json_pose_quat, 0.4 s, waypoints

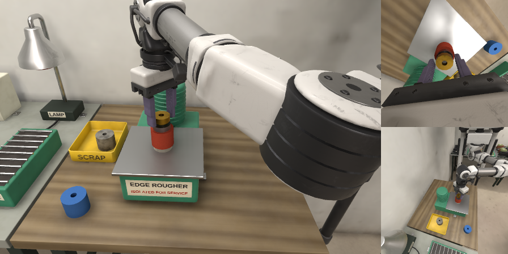R 704 -81 188, 0 0 -100, 66 75 0, 48. Base. Camera 636 405 480, 0 -84 -55, -100 -1 2
{"arm": {"position": [0.704, -0.081, 0.188], "rotation": [0.001, -0.353, -0.936, -0.001], "gripper": 0.048}, "base": [0.000, 0.000, 0.000]}

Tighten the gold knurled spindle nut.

{"arm": {"rotation": [0.000, 0.097, -0.995, -0.001]}}
